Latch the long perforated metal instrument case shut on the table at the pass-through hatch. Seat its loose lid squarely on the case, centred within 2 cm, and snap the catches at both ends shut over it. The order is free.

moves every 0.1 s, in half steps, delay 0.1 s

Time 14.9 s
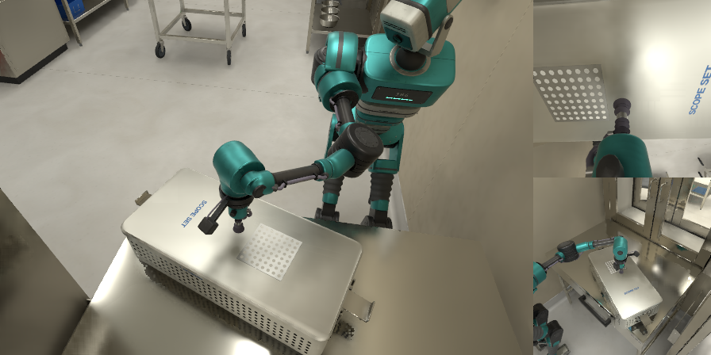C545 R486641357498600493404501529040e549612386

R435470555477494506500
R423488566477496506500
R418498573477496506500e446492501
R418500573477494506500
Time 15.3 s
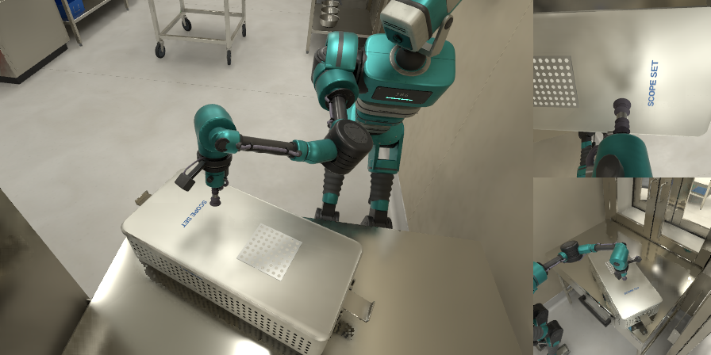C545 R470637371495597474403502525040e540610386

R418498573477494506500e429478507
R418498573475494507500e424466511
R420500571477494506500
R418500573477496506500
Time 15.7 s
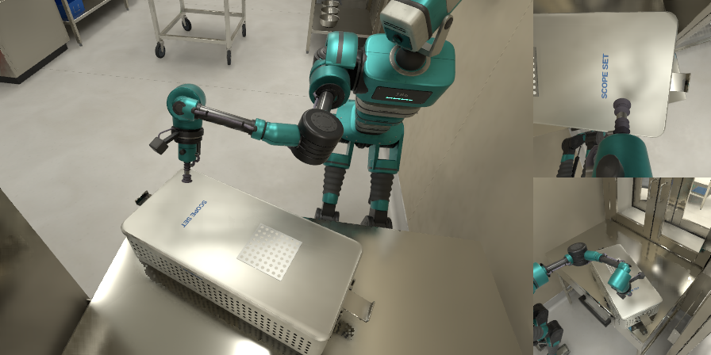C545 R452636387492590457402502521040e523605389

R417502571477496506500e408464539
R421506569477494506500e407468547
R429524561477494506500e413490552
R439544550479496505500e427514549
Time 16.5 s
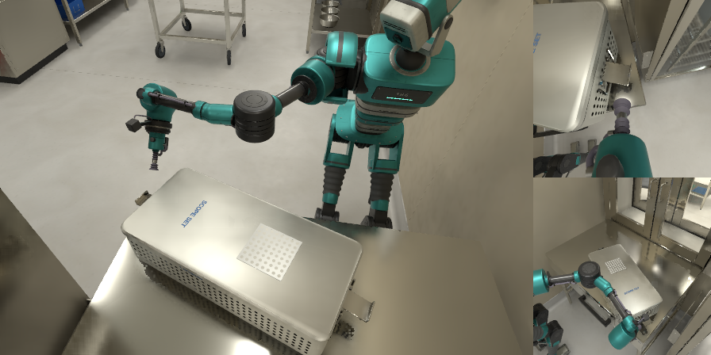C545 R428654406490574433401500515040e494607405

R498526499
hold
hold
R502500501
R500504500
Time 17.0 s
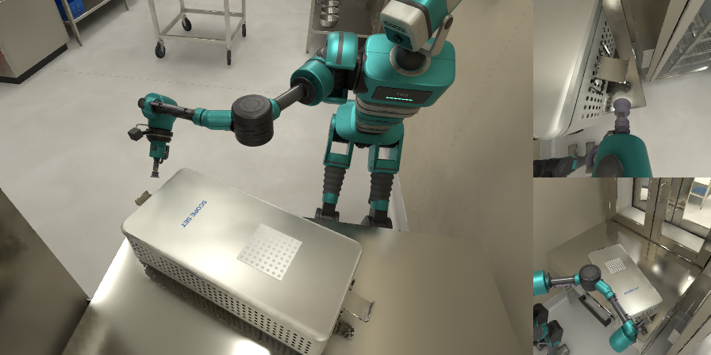C545 R428657406490573433401500514040e494609405

R498520492
R497540483
R495556475
R496562471
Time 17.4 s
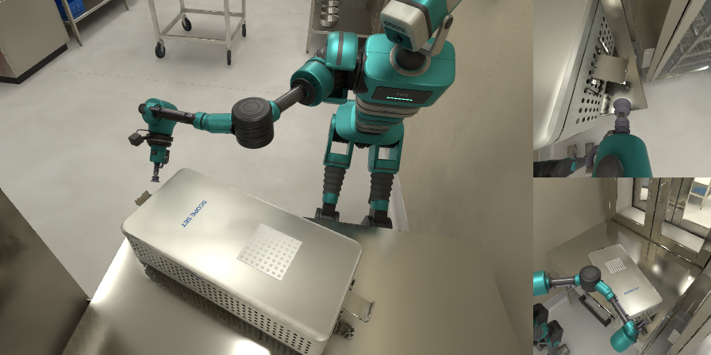C545 R427663403490574433401500514040e494613406

R495552465
R494536462499500502500
R494518462
R495502468500500500500
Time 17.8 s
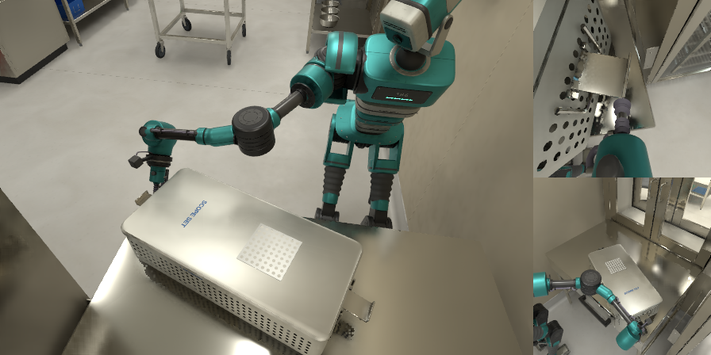C545 R426673395490573433401500514040e495618406

R495478482
R495456497
R496446502
R498440499
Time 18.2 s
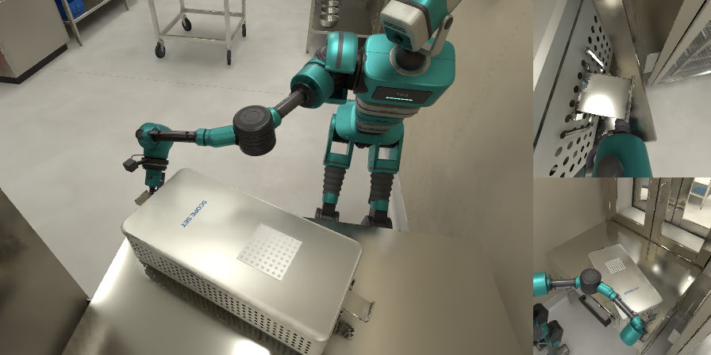C545 R425667392490573433401500514040e495614405

R504442498
R508448496
R512460494e513470487
R516472491
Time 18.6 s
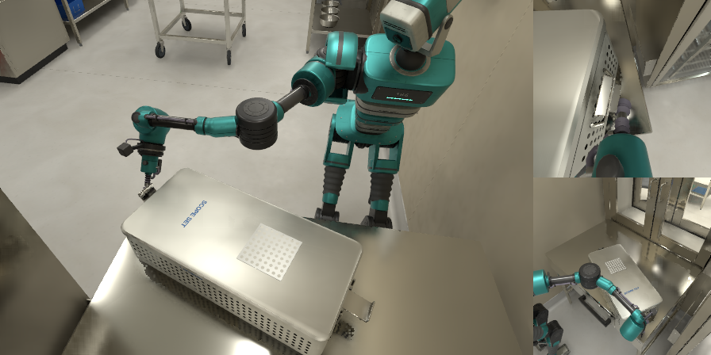C545 R426655391490573433401500514040e498607402

R517482492
R513490495
R508494498
hold
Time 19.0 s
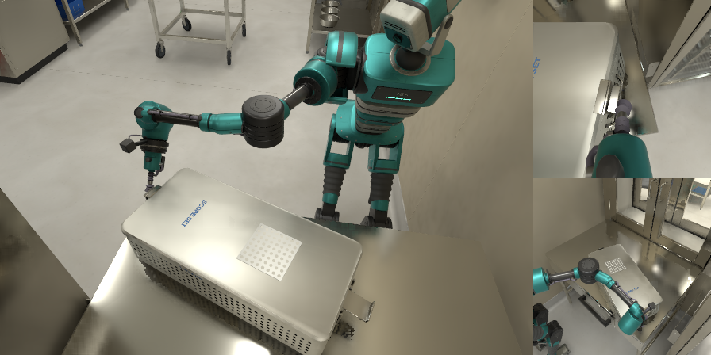C545 R430653389490573433401500514040e501605400

hold
hold
R499498502
Re500518500
Re503534499
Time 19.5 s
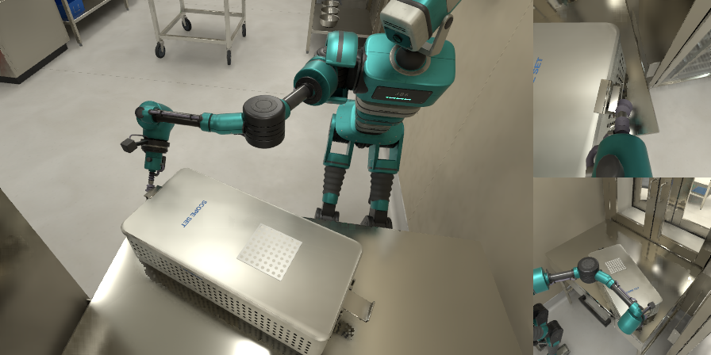C545 R430653389490573433401500514040e501607400

R493498507
R482500519
R475500526
R476504525
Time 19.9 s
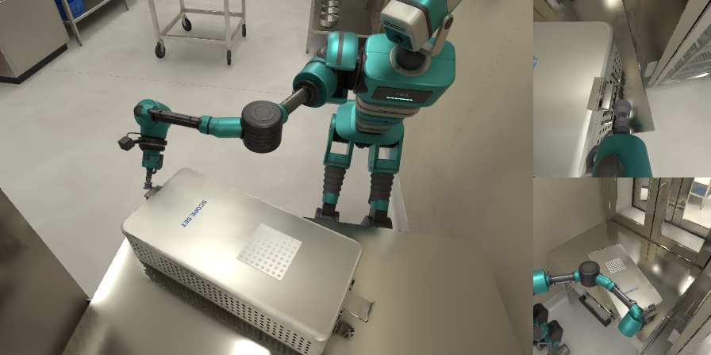C545 R426653393490573433401500514040e498610403

R486492524
R498468528
R512446525495498507500e505468493
R526430518490492515500e516458484
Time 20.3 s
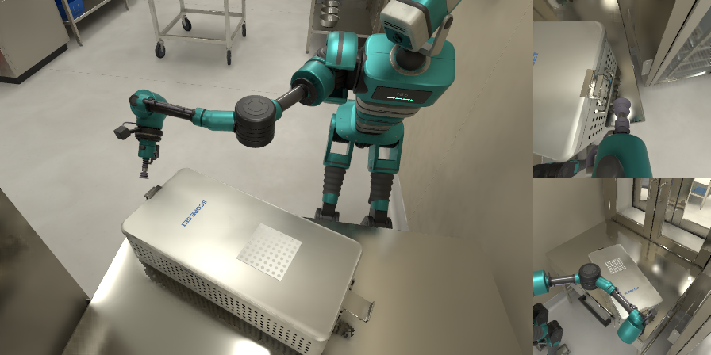C545 R425646398489572431401498514040e496606404

R545430502490488522500
R563442483492486529500
R578464464497486529500e584466449
R589486452503488527500e597476450
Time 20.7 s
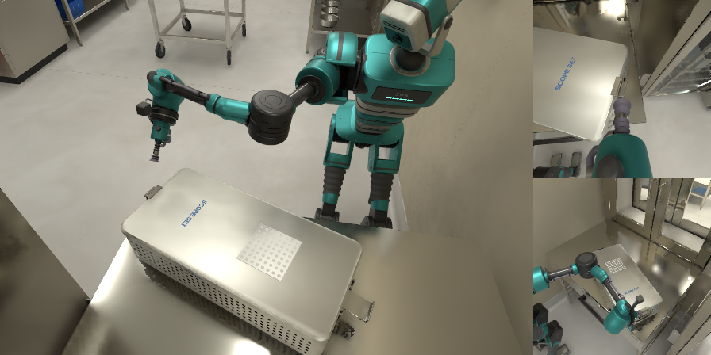C545 R439634395482565426402479505040e508599395

R593498445509490526500
R593502443510490524500
R590502443510490524500
R589502445509490526500
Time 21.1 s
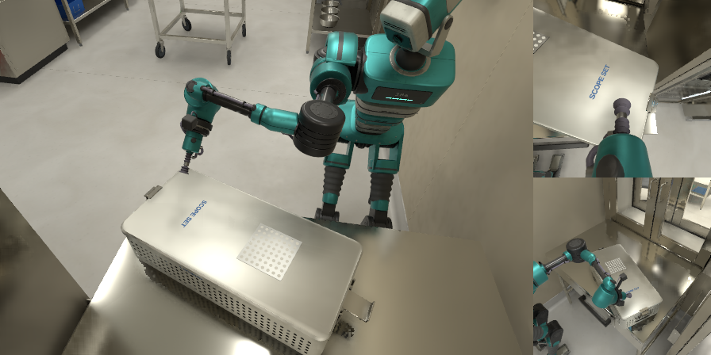C545 R459634383474566429409460496040e535601386

R578502454507492522500
R557502466505494513500
R540502477505496511500e556540507
R534500479503498509500e542606517
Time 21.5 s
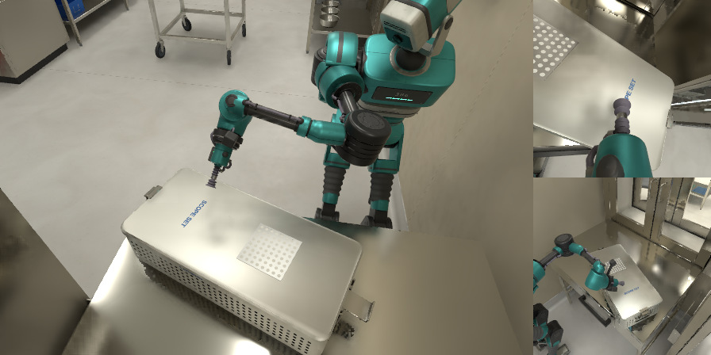C545 R473634375469565431415448489040e555607387

R538500477503496509500e528664536
R561502464508492513500e526682564
R587504451510490517500e531660582
R600506447509490518500e529620581
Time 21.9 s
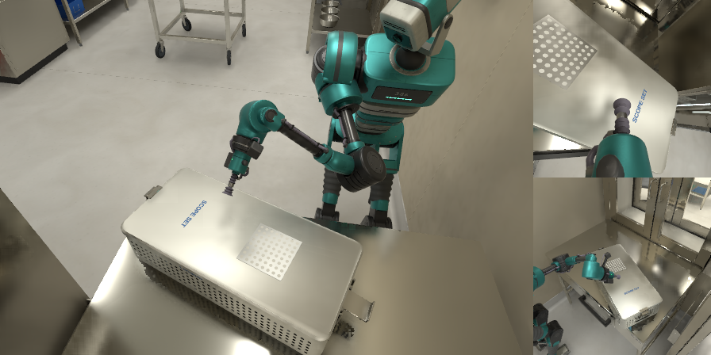C545 R486634368465566434422441483040e562643399

R600506450511490520500e524584570
R599504452512490518500e519556557
R598502453513490516500e508542545
R597504455514490515500e493534534
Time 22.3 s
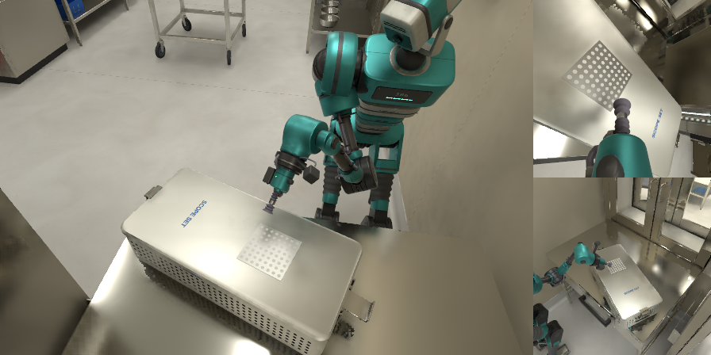C545 R509635357460567437432433471040e566657412

R596504456514490515500e481528524
R597504458515492513500e473518511
R599504459515492513500e473506496
R598504460516492511500e495490487
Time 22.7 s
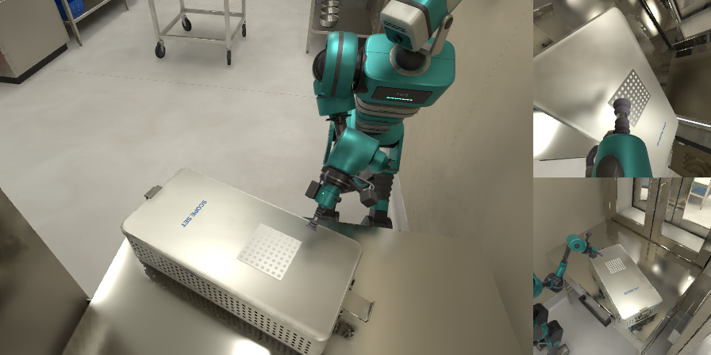C545 R531635348457569442442430459040e562661415

R596502459516492511500e509480480
R598504460516492511500e510474475
R595512461516492511500e520472478
R584526463518492510500e526474487
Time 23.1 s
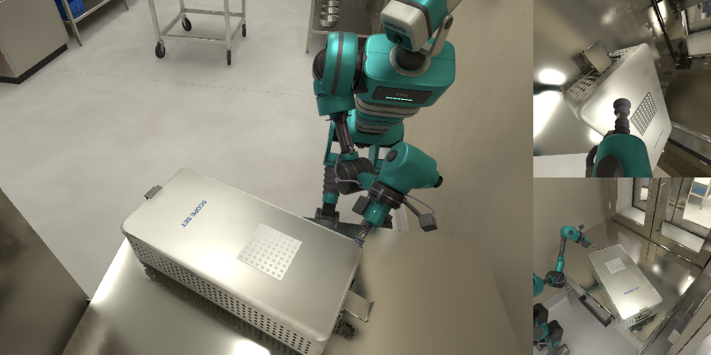C545 R553637339454572449451431447040e565655410

R572544467517492507500e510484490
R545564477515492503500e496502499
R516578487512494501500e494516513
R503570492508496498500e494518515
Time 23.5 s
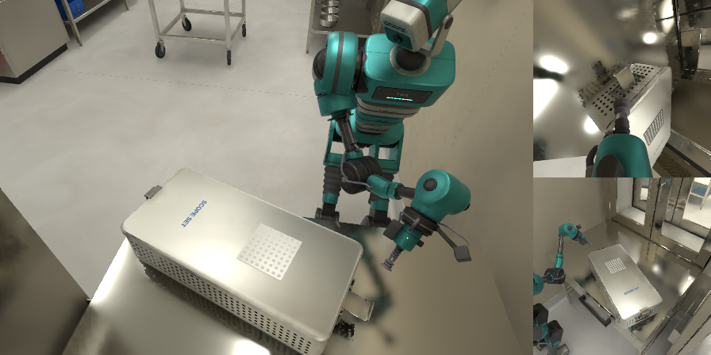C545 R563650334453576455456436437040e566655410

R501552496506496499500
R499530497
R498508499501500498500
hold
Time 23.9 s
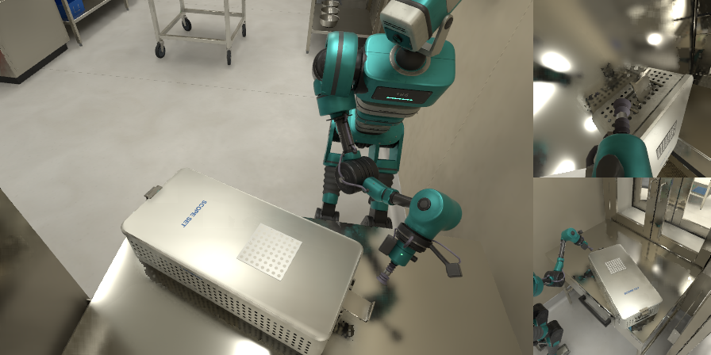C545 R563657333455578456457438435040e565657412

hold
R495520494499502502500
R487542487499504502500
R482558483499508502500
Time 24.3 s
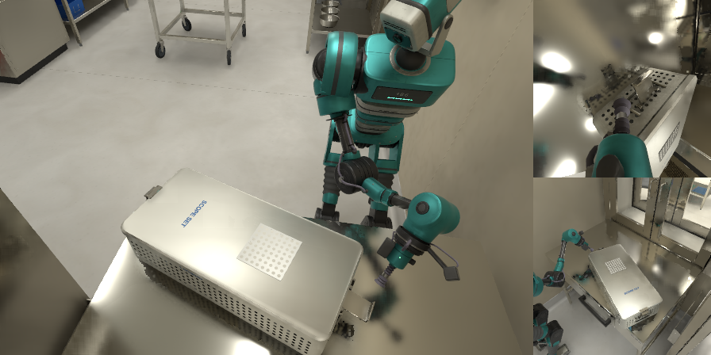C545 R562662332453577457456437436040e565657412

R480562479499508502500
R475552476500506500500
R471536475498504499500
R471518475
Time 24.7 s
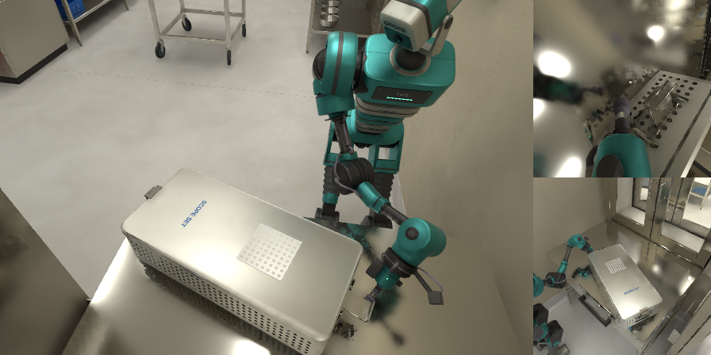C545 R557673327451577459453437438040e562657411

R476500479
R487478487
R500458493
R504442498e500482483
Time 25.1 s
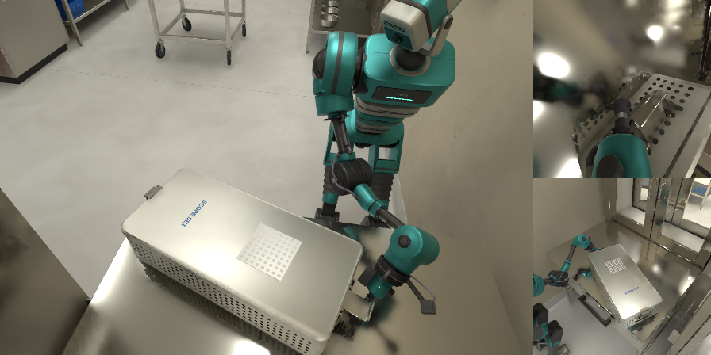C545 R554669323451577459453437438040e561655408

R502438501
R496442502
R495448504
R489456505
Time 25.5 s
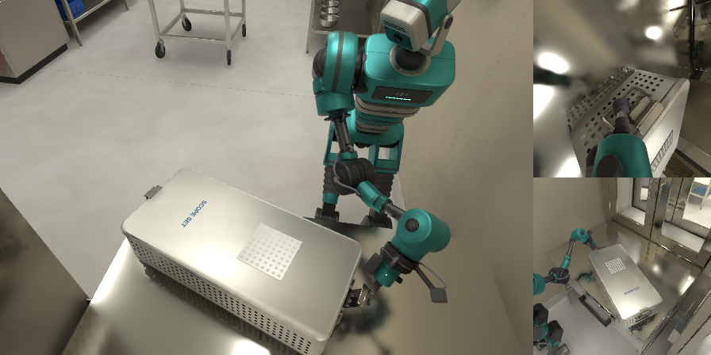C545 R553656324451577458453437439040e561651405

R484470509
R484482509
R487490508
R492492504
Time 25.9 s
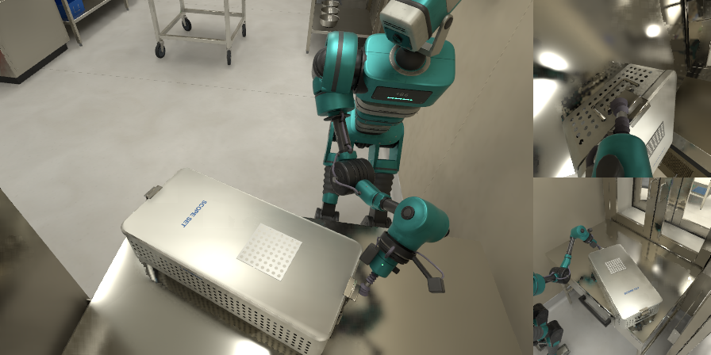C545 R550653326451577459453437438040e559652405

hold
hold
hold
R517498497
R532500493
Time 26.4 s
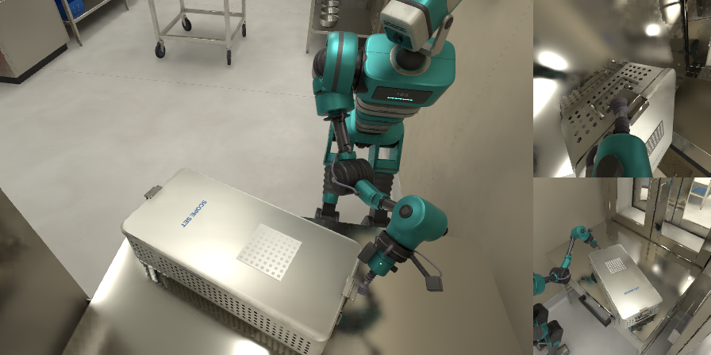C545 R549653326451577459453437439040e560651405

R539500493
R532502495
R525486505500498500500
R523466516496496499500
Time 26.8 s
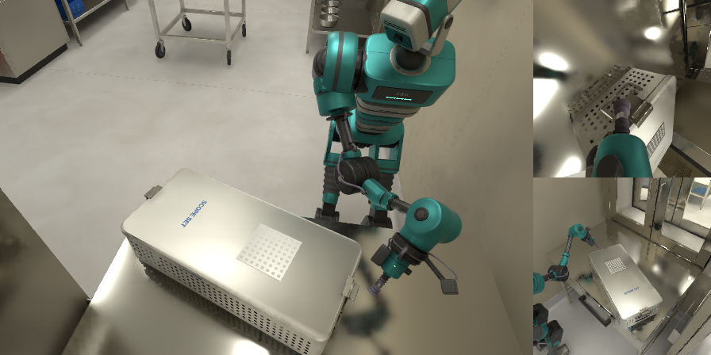C545 R557652324451577459453437438040e564649404

R526450525492492497500e507504505
R529440535491490496500
R532430542489488495500
R535426544486486495500
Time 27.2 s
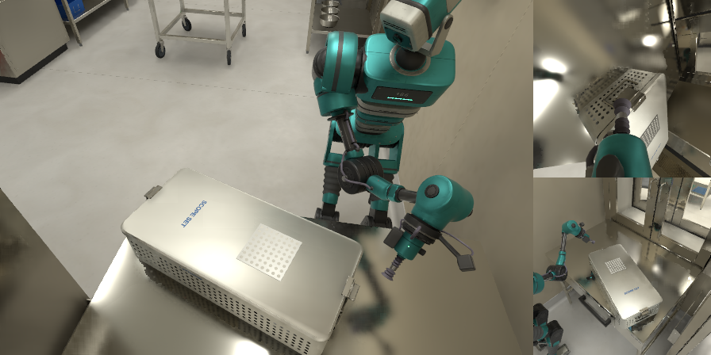C545 R563640331456575450456434440040e567650406

R533428544486486495500e506496499
R530432540487488494500e500492493
R523448530491492496500e512490496
R516466519494494498500e520492502
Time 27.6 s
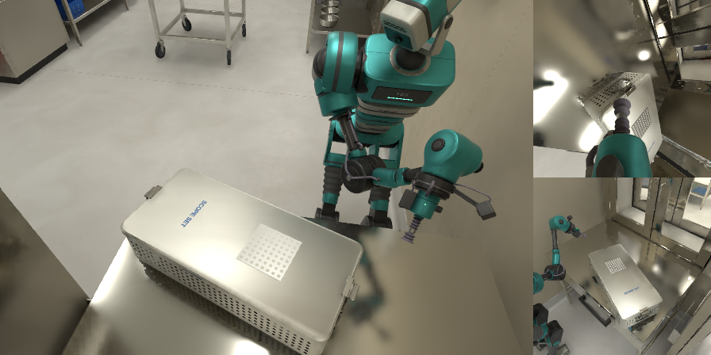C545 R570624340464570439459429443040e569649406

R509484508
hold
R500500500
hold
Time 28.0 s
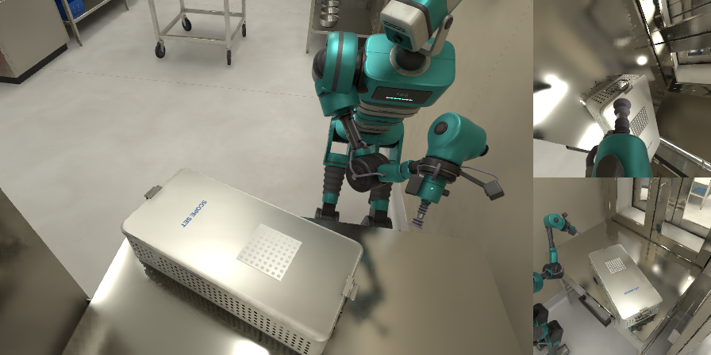C545 R572621342466570437460428443040e571648406

hold
hold
hold
hold
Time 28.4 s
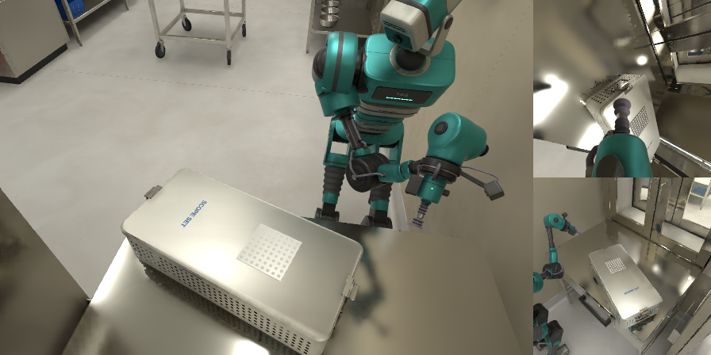C545 R572621342466570437459428443040e571648406

hold
hold
hold
hold
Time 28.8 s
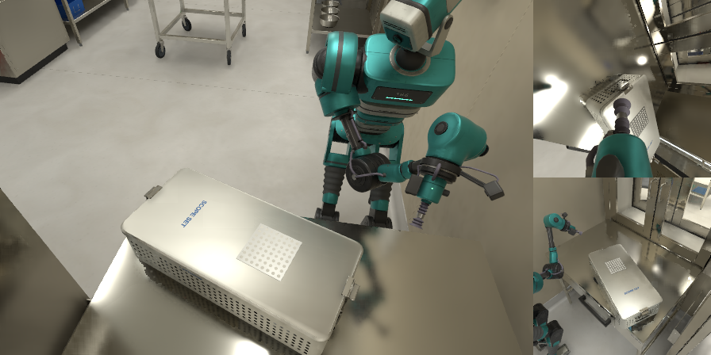C545 R572621342466570437459428443040e571648406

done
